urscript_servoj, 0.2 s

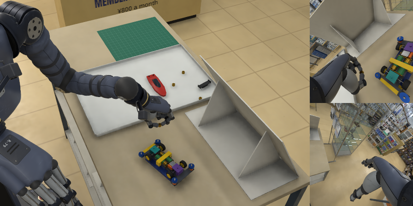R joints 112 52 -75 118 84 -97 65, 473 -189 468, 0 0 -100, 100 0 0, 96, tips 15 -12 123, 21 106 124, 4 106 125, -13 107 122, -28 104 102. L joints -2 22 -1 120 -6 -93 50, 446 358 69, 0 0 -100, -71 -71 0, 2, tips 18 -34 106, 19 -57 108, 7 -45 65, -10 -42 58, -22 -41 52. Torso joints 735. Base. Camera 789 -418 1010, -30 65 -70, 91 42 0
servoj([1.9603, 0.9072, -1.3064, 2.0611, 1.4600, -1.6994, 1.1265]) # right
rq_move(0) # right
set_thumb([0.015, -0.012, 0.123]) # right
set_index([0.021, 0.106, 0.124]) # right
set_middle([0.004, 0.106, 0.125]) # right
set_ring([-0.013, 0.107, 0.122]) # right
set_little([-0.028, 0.104, 0.102]) # right
servoj([-0.0419, 0.3923, -0.0168, 2.0963, -0.1060, -1.6158, 0.8774]) # left
rq_move(250) # left
set_thumb([0.018, -0.034, 0.106]) # left
set_index([0.019, -0.057, 0.108]) # left
set_middle([0.007, -0.045, 0.065]) # left
set_ring([-0.010, -0.042, 0.058]) # left
set_little([-0.022, -0.041, 0.052]) # left
set_torso([0.735])
set_base([0.000, 0.000, 0.0000])

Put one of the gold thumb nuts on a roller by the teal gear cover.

servoj([1.9618, 0.9047, -1.3058, 2.0605, 1.4613, -1.7008, 1.1284]) # right
servoj([0.0098, 0.3437, -0.1065, 2.0751, -0.1885, -1.6665, 0.9361]) # left
rq_move(255) # left
set_thumb([0.018, -0.036, 0.105]) # left
set_index([0.019, -0.054, 0.106]) # left
set_middle([0.007, -0.044, 0.065]) # left
set_ring([-0.010, -0.041, 0.058]) # left
set_little([-0.021, -0.040, 0.053]) # left
set_base([0.000, 0.000, 0.0001])
